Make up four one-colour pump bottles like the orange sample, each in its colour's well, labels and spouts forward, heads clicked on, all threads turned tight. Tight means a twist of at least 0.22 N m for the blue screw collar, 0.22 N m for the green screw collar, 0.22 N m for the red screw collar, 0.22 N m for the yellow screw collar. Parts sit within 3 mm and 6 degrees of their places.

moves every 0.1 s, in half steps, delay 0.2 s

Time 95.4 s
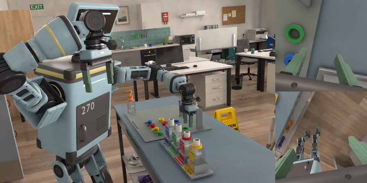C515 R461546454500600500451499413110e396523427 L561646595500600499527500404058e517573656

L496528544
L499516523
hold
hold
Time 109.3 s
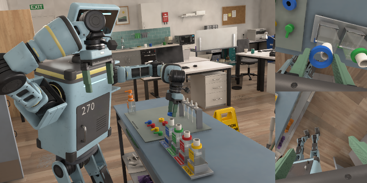C515 R462546454499600500451499413110e396523427 L534620570481598494528500404045e523567647

hold
hold
hold
hold
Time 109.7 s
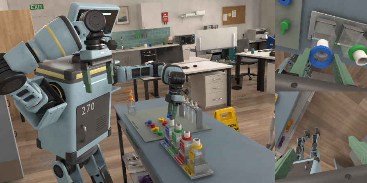C515 R462546454499600500451499413110e396523427 L533621568480598494528499404045e524568646

hold
L503504500
L506508500500500503500
L504510498
L501508499
L496506499
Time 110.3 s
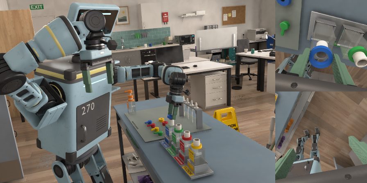C515 R462546454499600500451499413110e396523427 L534622568479598494528500404045e524568645

L493504499500500497500
L496506499505500486500
L499508499507500474500
L499504499504500480500
